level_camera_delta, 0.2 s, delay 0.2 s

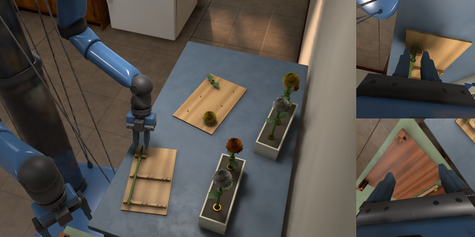R -277 838 388, 5 100 -5, 80 -1 61, 94. L -133 994 762, -5 94 -34, 99 0 -13, 26. Base. Camera 1048, 0 75 66, 100 0 0

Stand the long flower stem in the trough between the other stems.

R500500500 L499513498500500500500 B500500500
